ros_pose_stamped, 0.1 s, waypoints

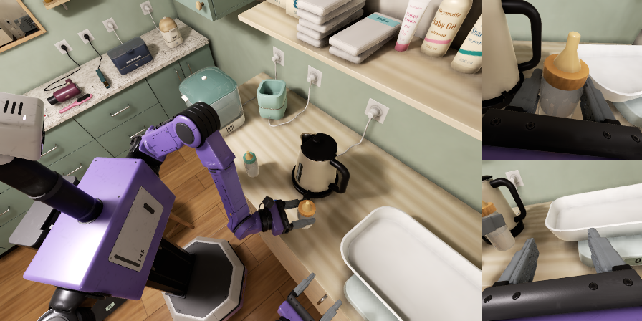R 629 -65 144, 63 75 -17, 77 -64 0, 72. L 584 153 142, 91 36 -19, 37 -93 0, 55. Camera 555 -156 878, -24 54 -81, 97 17 -18
right_pose: {position: {x: 0.6290, y: -0.0650, z: 0.1439}, orientation: {x: -0.694, y: -0.324, z: -0.583, w: 0.270}}
right_gripper: {position: 0.0724}
left_pose: {position: {x: 0.5839, y: 0.1528, z: 0.1422}, orientation: {x: -0.758, y: -0.146, z: -0.624, w: 0.119}}
left_gripper: {position: 0.0553}

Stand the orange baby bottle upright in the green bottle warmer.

right_pose: {position: {x: 0.6288, y: -0.0652, z: 0.1438}, orientation: {x: -0.693, y: -0.324, z: -0.584, w: 0.271}}
left_pose: {position: {x: 0.5445, y: 0.1982, z: 0.1765}, orientation: {x: -0.742, y: -0.224, z: -0.605, w: 0.182}}
left_gripper: {position: 0.0454}
